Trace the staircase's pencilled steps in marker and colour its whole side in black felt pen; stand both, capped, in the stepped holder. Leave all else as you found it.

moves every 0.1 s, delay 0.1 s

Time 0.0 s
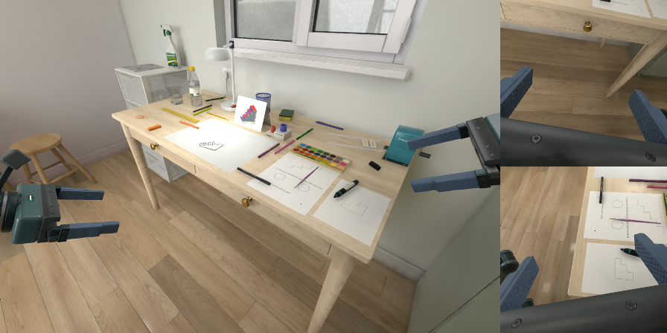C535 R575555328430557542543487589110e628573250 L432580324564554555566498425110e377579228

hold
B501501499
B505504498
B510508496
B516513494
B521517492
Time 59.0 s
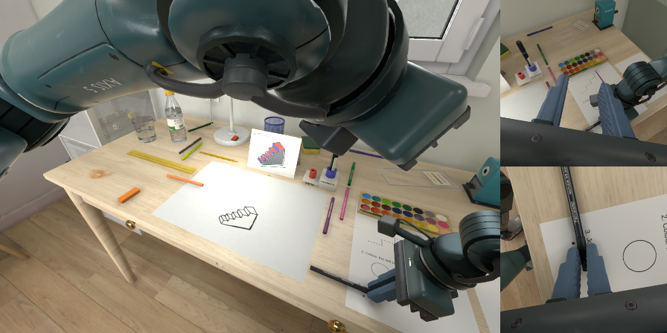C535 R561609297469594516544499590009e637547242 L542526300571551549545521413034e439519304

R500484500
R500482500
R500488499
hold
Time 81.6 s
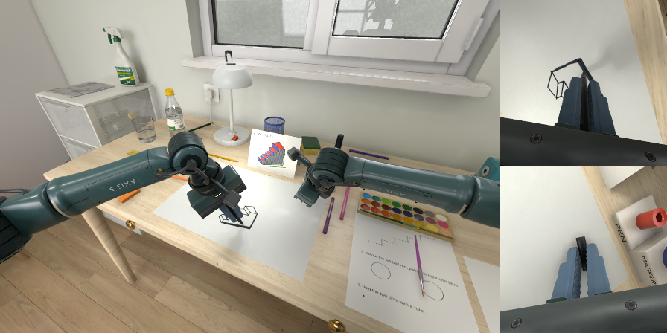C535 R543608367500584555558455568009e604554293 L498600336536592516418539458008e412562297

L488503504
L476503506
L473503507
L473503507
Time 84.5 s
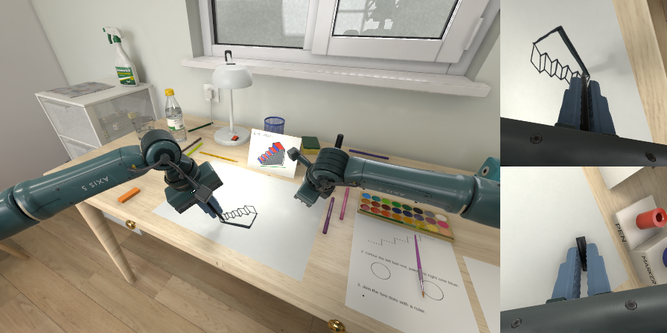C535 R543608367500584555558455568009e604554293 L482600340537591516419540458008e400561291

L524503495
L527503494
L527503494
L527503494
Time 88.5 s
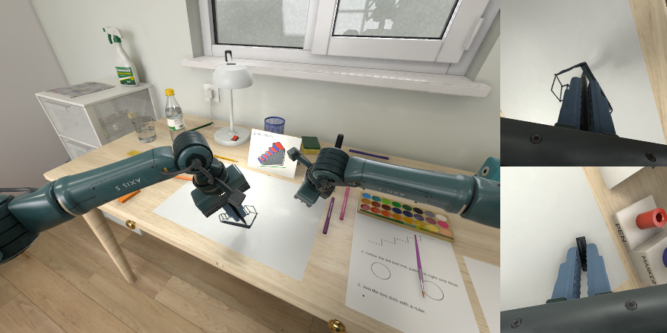C535 R543608367500584555558455568009e604554293 L498600337536592516418540458008e412562297

hold
hold
R500508500 L492503502
R500509500 L482503505
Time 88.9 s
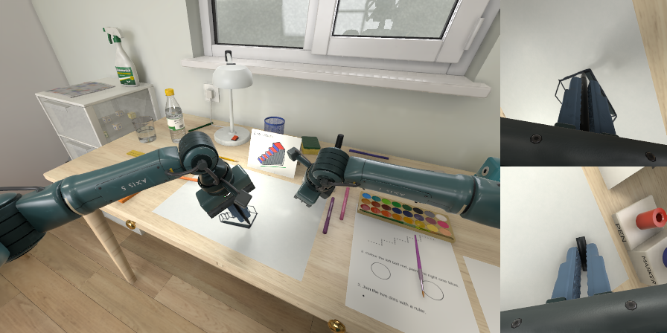C535 R543608367500584555558455568009e604554293 L500600336537592516418540458008e413562298

L474503507
L474503507
L474503507
L474503507
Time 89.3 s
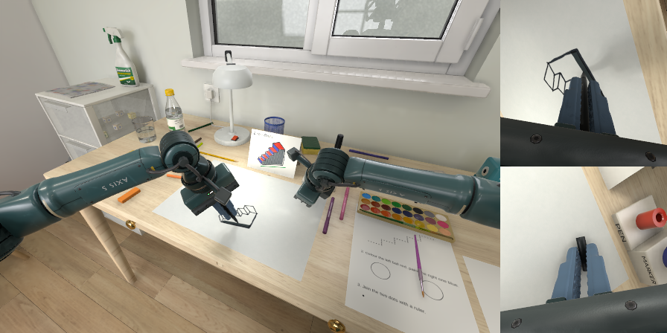C535 R543608367500583555558455568009e604554293 L490600339537591516419540459008e406562295

L473503507
L477503507
L494503503
L513503499
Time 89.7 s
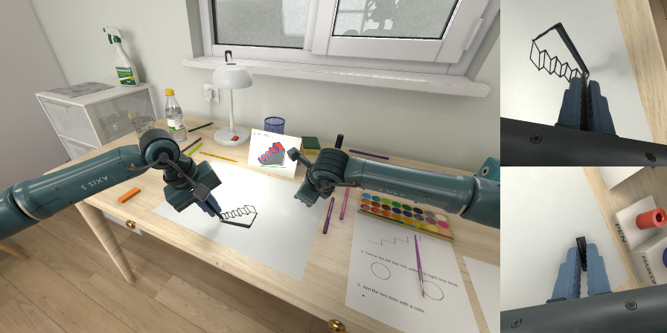C535 R543608367500583555558455568009e605554293 L482600341537592516419540458008e401561291

L524503495
L527503494
L527503494
L527503494
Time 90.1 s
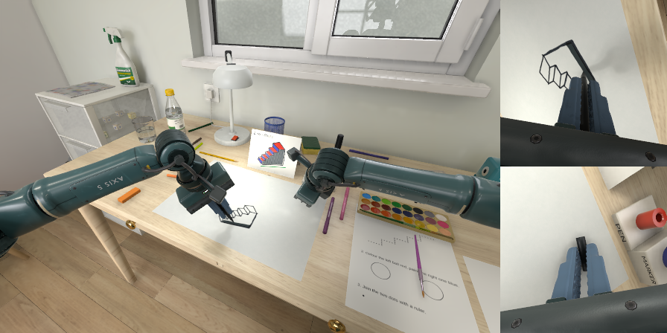C535 R543608367500583555558455568009e604554293 L491600339536592516418540458008e407562295

L527503495
L525503495
L508503499
L488503504
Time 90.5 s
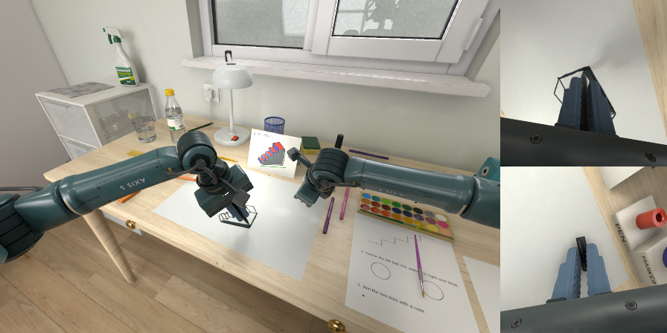C535 R543608367500583555558455568009e604554293 L499600337536592516418540458008e412562298

L476503507
L473503507
L473503507
L473503507
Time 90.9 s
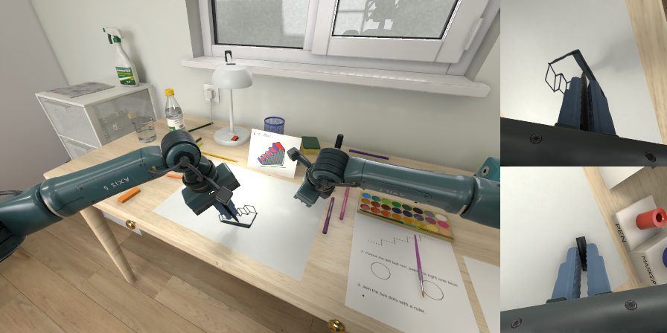C535 R543608367500583555558455568009e604554293 L490600339538591516419541458008e405562294

L473503508
L476503507
L493503503
L512503498
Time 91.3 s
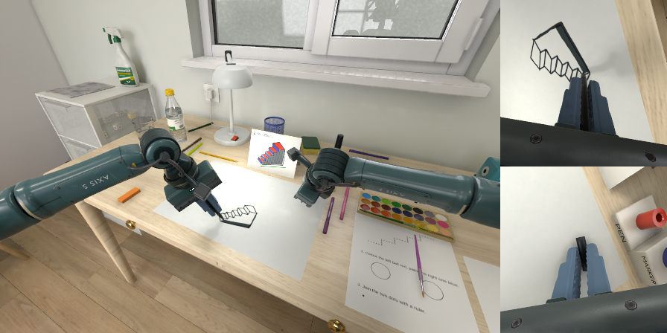C535 R543608367500583555558455568009e605554293 L482600341537591516419540458008e401561291

L525503495
L528503494
L527503494
L527503494
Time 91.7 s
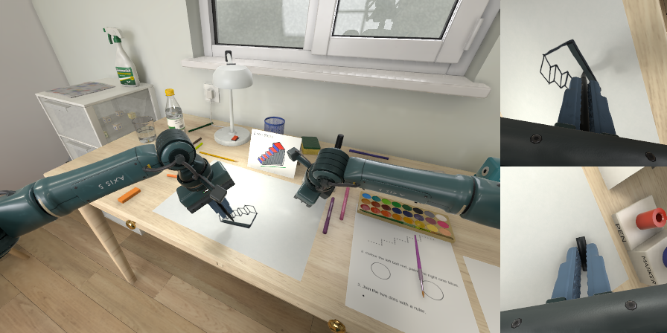C535 R543608367500583555558455568009e604554293 L490600339536592516418540458008e406562294

L527503494
L524503495
L508503499
L489503504
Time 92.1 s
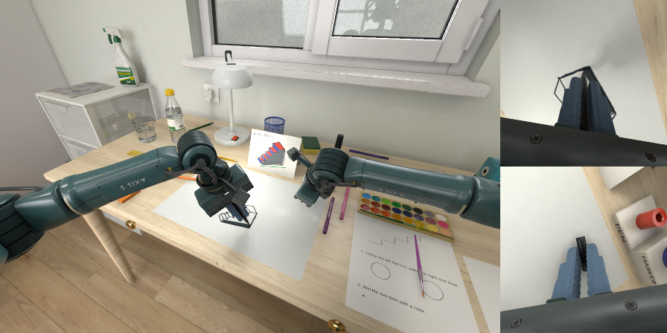C535 R543608367500583555558455568009e604554293 L499600337536592516418540458008e412562298

L478503507
L475503507
L475503506
L475503507
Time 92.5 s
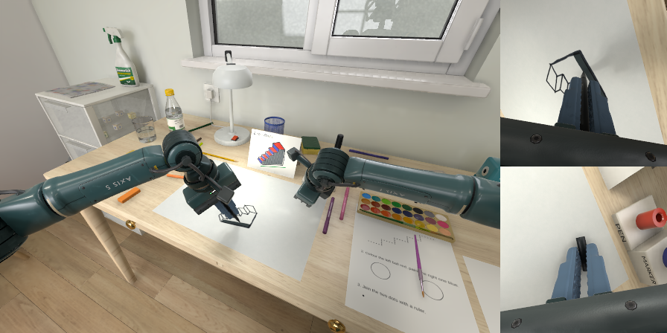C535 R543608367500583555558455568009e604554293 L490600339538591516419541458008e406562294

L475503507
L476503507
L484503504
L493503502
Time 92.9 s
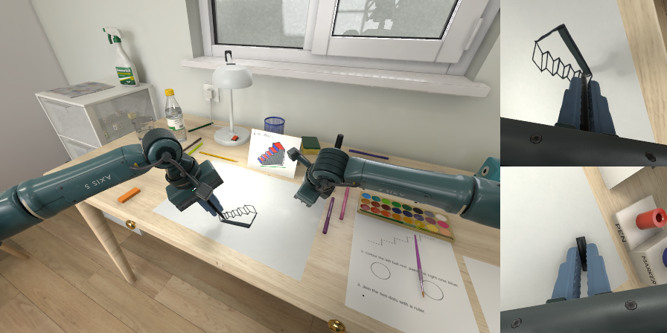C535 R543608367500583555558455568009e605554293 L482600342537591516419540458008e401561291

hold
hold
L509503499
L518503497
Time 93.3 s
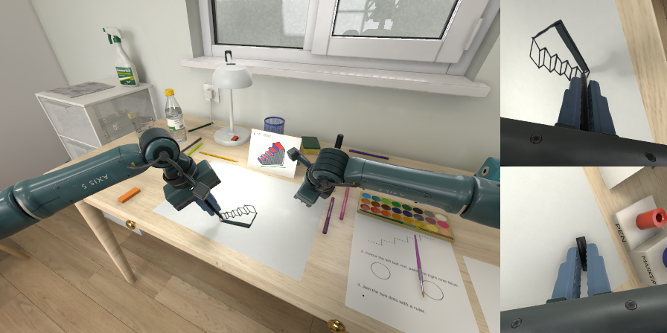C535 R543608367500583555558455568009e605554293 L482600342537592516418540458008e401561292

L525503495
L526503495
L526503495
L526503495
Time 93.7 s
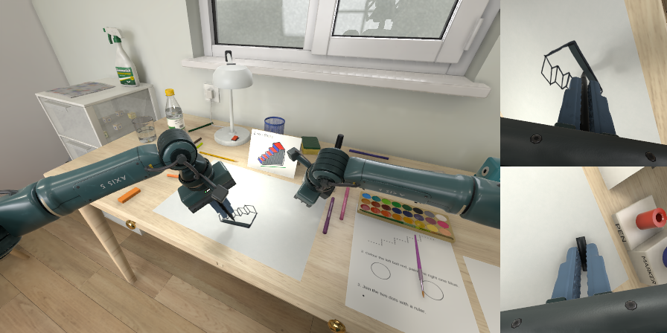C535 R543608367500583555558455568009e604554293 L491600340536592516418540458008e406562295

L525503494
L522503495
L506503499
L488503504
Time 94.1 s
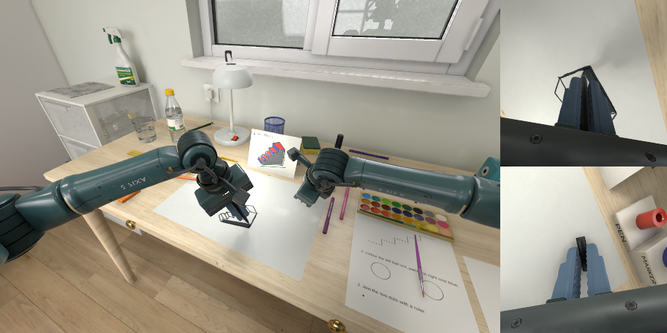C535 R543608367500583555558455568009e604554293 L499600337536592516418540458008e412562298

L476503507
L473503507
L473503507
L473503508
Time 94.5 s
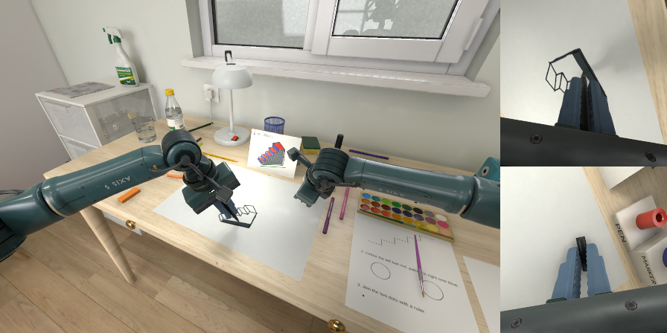C535 R543608367500583555558455568009e604554293 L491600340537591516419541458008e407562295

L473503508
L476503507
L493503502
L512503498
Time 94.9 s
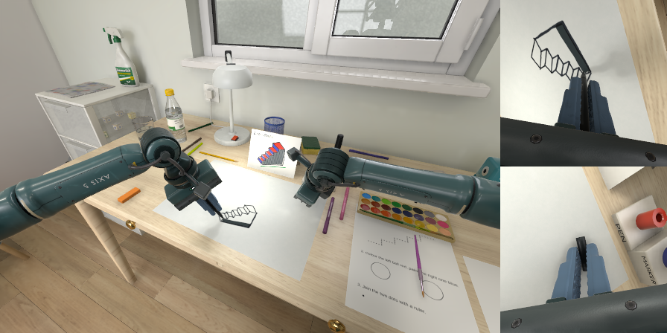C535 R543608367500583555558455568009e605554293 L482600342537591516419540458008e401561291

L524503496e515498511
L527503495
L528503494
L528503494
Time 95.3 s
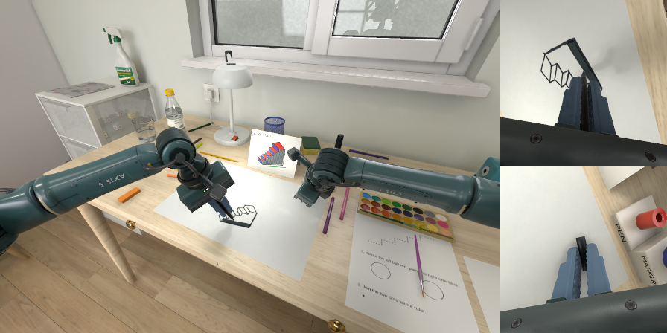C535 R543608367500583555558455568009e605554293 L492600340536592516418540458008e407561296

L527503494
L523503495
L507503499
L488503504
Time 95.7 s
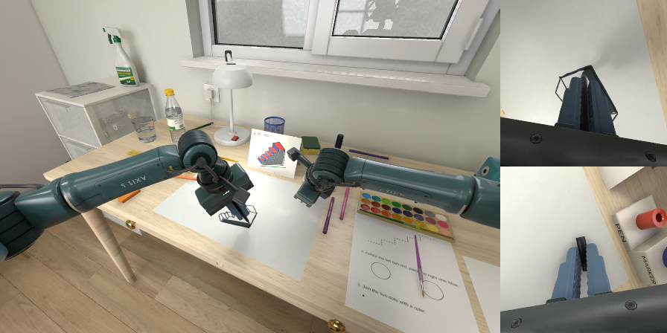C535 R543608367500583555558455568009e604554293 L499600338537592516418540458008e412561298

L476503507
L473503508
L473503507
L473503507
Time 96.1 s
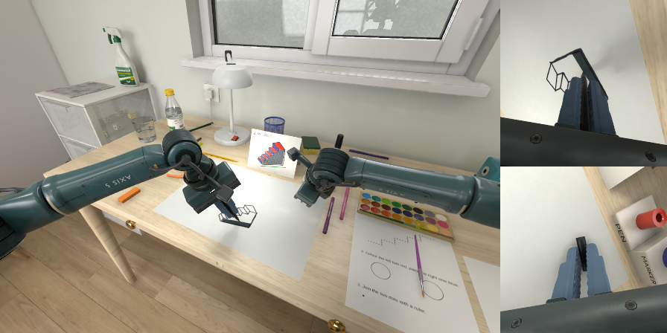C535 R543608367500583555558455568009e604554293 L490600340537591516419540458008e406561295

L473503508
L476503507
L492503503
L512503499
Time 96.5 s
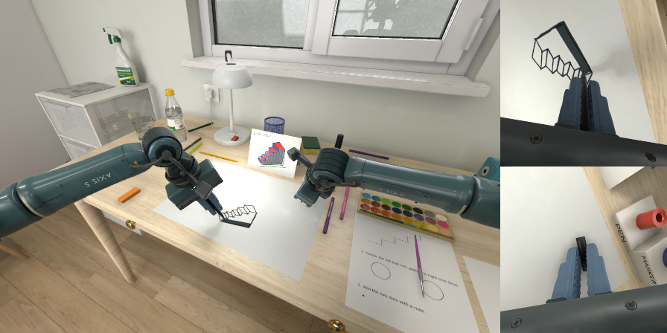C535 R543608367500583555558455568009e605554293 L482600342537592516419540458008e401561292

L524503496
L527503494
L527503494
L527503494
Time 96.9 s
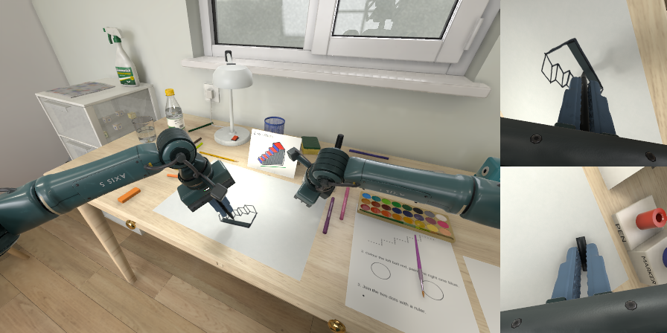C535 R543608367500583555558455568009e605554293 L492600340536592516418540458008e408561296

L527503494
L523503495
L506503500
L486503505
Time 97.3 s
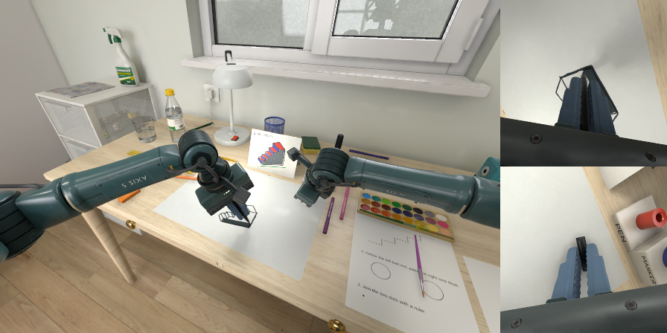C535 R543608367500583555558455568009e604554293 L499600338537592516418540458008e413561298

L473503508
L470503508
L470503508
L472503508
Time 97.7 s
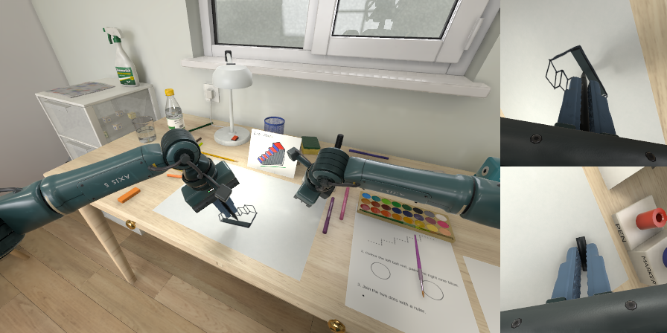C535 R543608367500583555558455568009e604554293 L490600341537591516419540458008e407561295

L482503506
hold
hold
hold
L510503499
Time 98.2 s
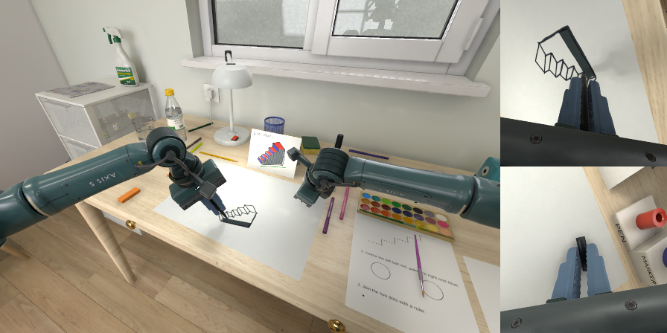C535 R543608367500583555558455568009e604554293 L484600342537592516418540458008e403561293

L521503496
L529503494
L530503494
L530503494
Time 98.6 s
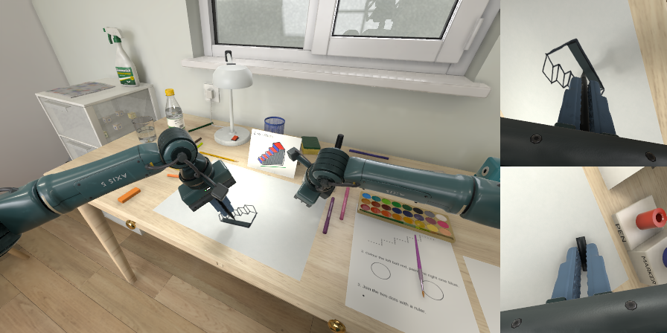C535 R543608367500583555558455568009e604554293 L491600341536592516418540458008e407561295

L527503494
L507503499
L485503505
L470503508
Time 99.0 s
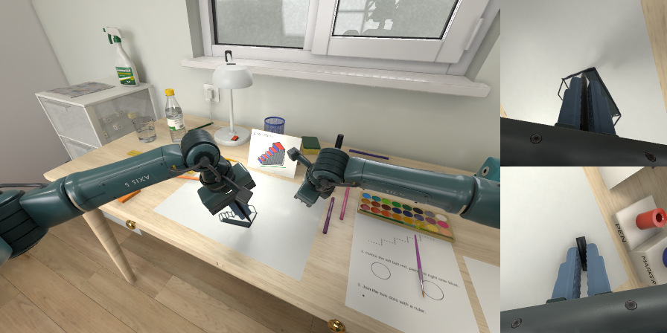C535 R543608367500583555558455568009e604554293 L499600339537592516418540458008e411561298

L468503508
L468503508
L472503508
L493503503
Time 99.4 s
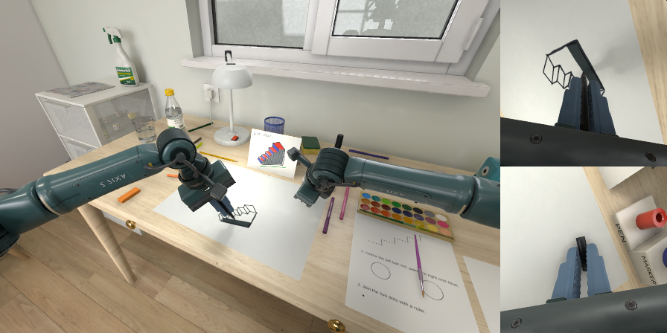C535 R543608367500583555558455568009e604554293 L488600341537591516419540458008e405561294

L515503498
L529503495
L532503493
L532503493
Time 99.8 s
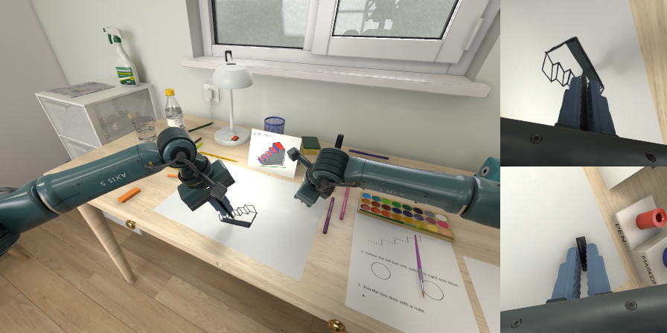C535 R543608367500583555558455568009e604554293 L492600341536592516418540458008e409561297

L529503494
L508503499
L485503504
L470503508
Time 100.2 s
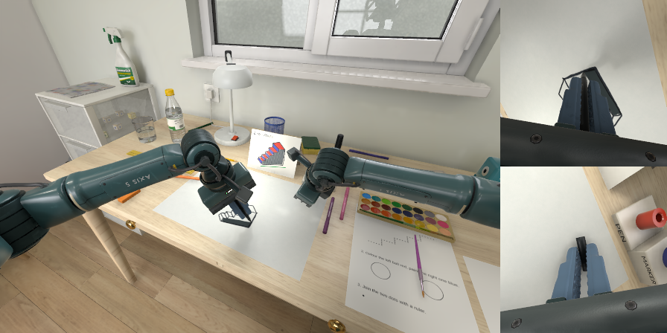C535 R543608367500583555558455568009e604554293 L499600339537592516418540458008e411561298

L468503509
L468503509
L472503508
L492503503
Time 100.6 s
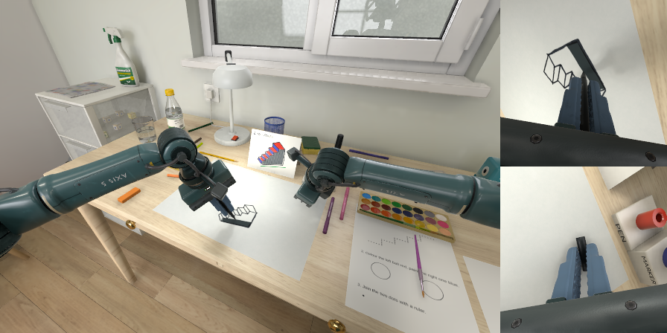C535 R543608367500583555558455568009e604554293 L488600342537591516419540458008e405561294

L514503498
L529503494
L532503493
L533503493
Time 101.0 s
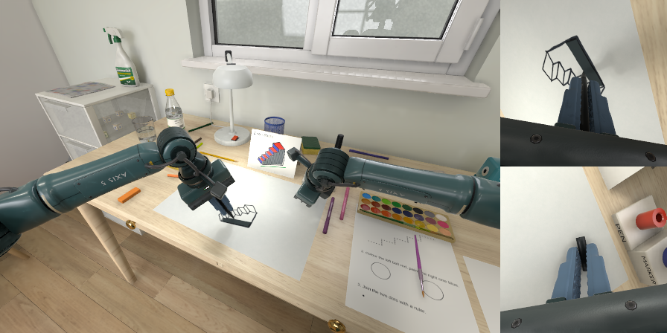C535 R543608367500583555558455568009e604554293 L490600342536592516418540458008e407561295

L529503494
L508503499
L485503505
L470503508
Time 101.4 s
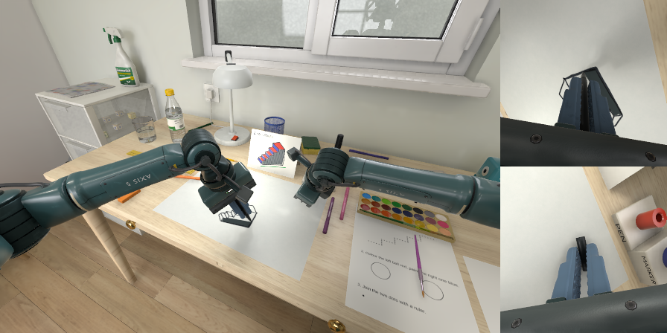C535 R543608367500583555558455568009e604554293 L500600339537592516418540458008e414561299

L467503509
L468503509
L472503508
L492503503
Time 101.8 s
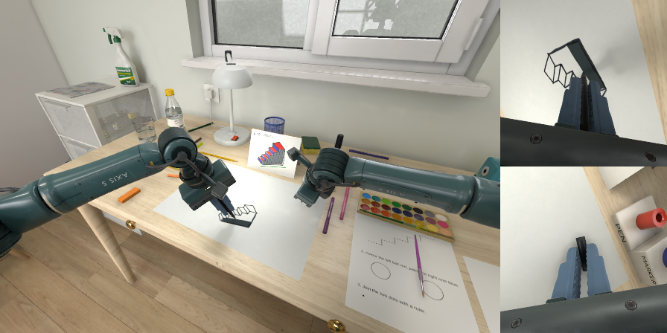C535 R543608367500583555558455568009e604554293 L487600343537591516419541458008e404561293

L515503498
L530503494
L532503493
L531503493
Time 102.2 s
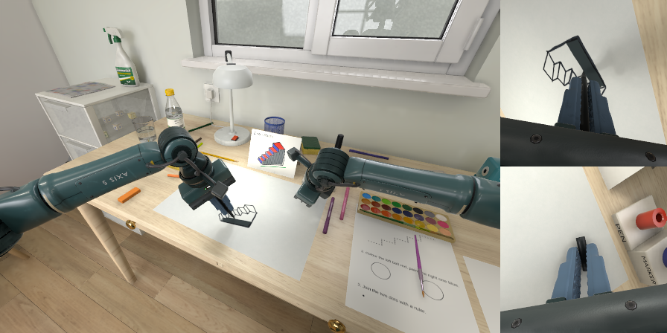C535 R543608367500583555558455568009e604554293 L492600341536592516418540458008e410561297

L528503494
L509503499
L487503505
L472503508
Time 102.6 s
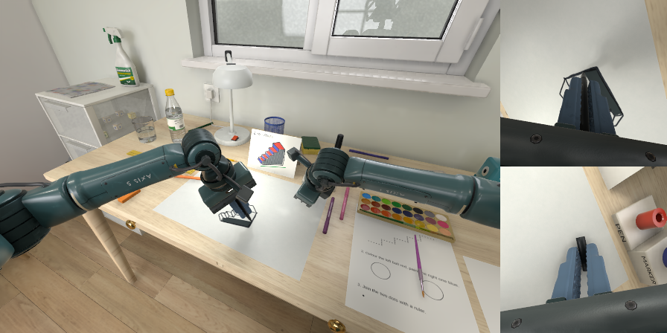C535 R543608367500583555558455568009e604554293 L499600340537592516418540458008e412561298

L469503508
L470503508
L472503508
L481503506
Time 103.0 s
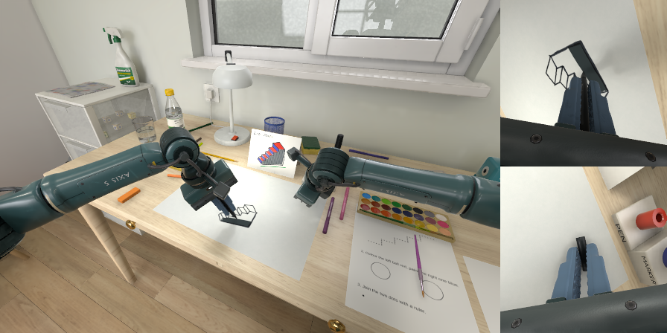C535 R543608367500583555558455568009e604554293 L488600343537591516419541459008e405561294

L491503503
hold
hold
L510503499
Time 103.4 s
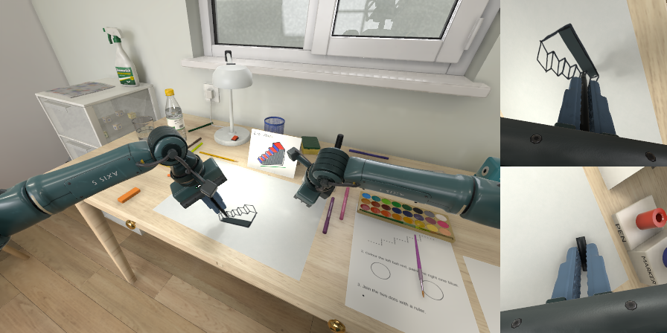C535 R543608367500583555558455568009e604554293 L485600343537591516418540458008e403561293

L522503496
L530503494
L530503494
L530503494
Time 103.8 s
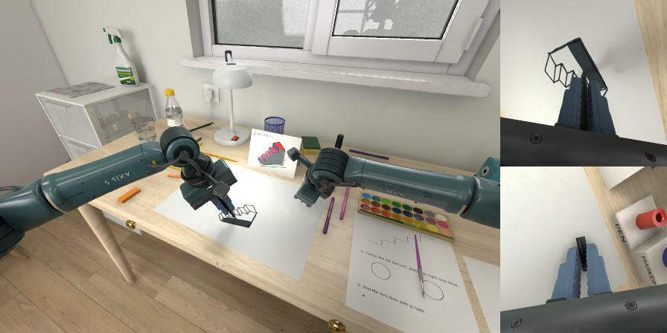C535 R543608367500583555558455568009e604554293 L493600342536592516418540458008e410561297

L526503495
L506503500
L484503505
L471503508
